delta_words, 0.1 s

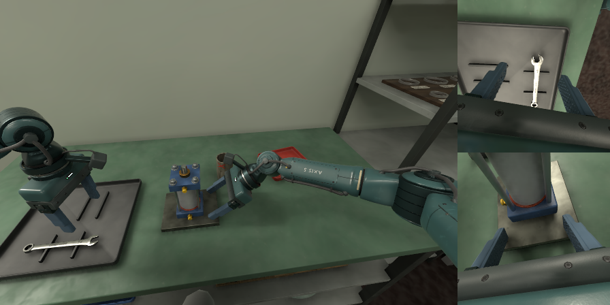R -49 473 377, -77 62 -10, -13 0 99, 85. L -334 373 276, -1 100 -1, -5 -1 -100, 80. Base. Camera 502, 0 61 80, 100 0 0

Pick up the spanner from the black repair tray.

R right 3 down 21 near 2 tipnear 1 tipright 1 L left 40 down 17 near 13 ccw 9 B500500500
